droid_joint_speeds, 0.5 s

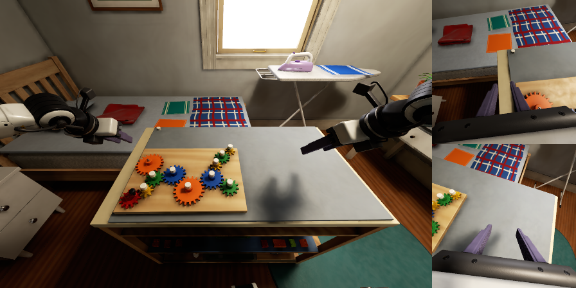R joints 117 88 -109 126 -101 72 35, 451 -370 156, 48 4 -87, 9 -100 0, 69. L joints 104 58 -111 100 -110 54 48, 612 309 116, 57 -3 -82, -5 -100 0, 35. Torso joints 317. Base. Camera 152 -9 490, 73 -8 -68, -10 -99 0

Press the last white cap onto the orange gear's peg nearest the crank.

[0.00, 0.00, 0.00, 0.00, 0.00, 0.00, 0.00, 0.46, -0.31, -0.69, 0.06, -0.92, -0.04, -0.31, 0.01, 0.73, 0.001, 0.000, 0.000, 0.000]
